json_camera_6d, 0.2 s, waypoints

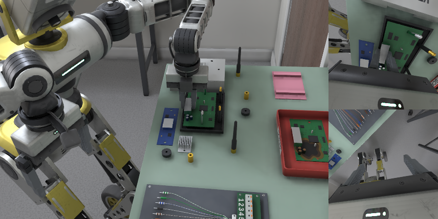R -186 106 678, 7 75 66, -56 58 -59, 110. L 70 -16 1062, 7 75 65, 99 4 -16, 19. Base. Camera 725, -7 -75 -66
{"right": {"position": [-0.186, 0.106, 0.678], "rotation": [0.824, 0.327, -0.462, -0.562, 0.575, -0.595], "gripper": 0.110}, "left": {"position": [0.070, -0.016, 1.062], "rotation": [0.146, -0.655, 0.742, 0.987, 0.045, -0.155], "gripper": 0.019}, "base": [0.000, 0.000, 0.000]}

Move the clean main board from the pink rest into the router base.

{"right": {"position": [-0.187, 0.106, 0.677], "rotation": [0.824, 0.327, -0.462, -0.562, 0.575, -0.594], "gripper": 0.110}, "left": {"position": [0.070, -0.015, 1.064], "rotation": [0.151, -0.655, 0.740, 0.986, 0.045, -0.161], "gripper": 0.009}, "base": [0.000, 0.000, 0.000]}
